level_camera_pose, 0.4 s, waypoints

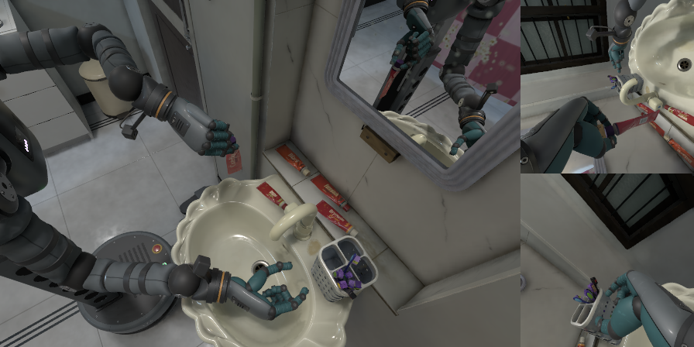R 91 593 134, 85 16 50, 50 1 -86, 26, tips 15 19 124, 15 75 125, 6 43 74, -10 41 66, -21 39 60. L -48 458 387, 76 55 35, -42 0 91, 6, tips 15 -32 124, 15 -62 125, 7 -44 65, -10 -41 58, -22 -41 53. Camera 1554, 3 83 55, 100 -3 0
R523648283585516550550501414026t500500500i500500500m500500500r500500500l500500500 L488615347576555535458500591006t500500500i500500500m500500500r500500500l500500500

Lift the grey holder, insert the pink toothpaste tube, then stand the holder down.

R526655281589518541542500409026 L488615347576555535458500591000t500494498i501506498
